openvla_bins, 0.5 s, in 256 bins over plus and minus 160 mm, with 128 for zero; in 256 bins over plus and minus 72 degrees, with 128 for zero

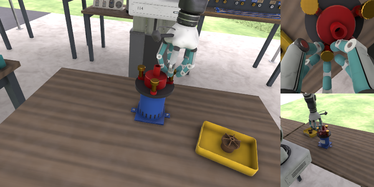R 109 -80 581, -15 79 59, 40 -49 77, 32, tips 0 -24 147, 23 -7 147, 14 20 146, -14 19 147, -23 -8 147. Base. Camera 475, 7 -79 -60

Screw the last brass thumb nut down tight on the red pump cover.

128 128 128 126 136 135 15 128 130 128 125 128 128 125 124 128 130 125 128 130 129 128 128 128 128
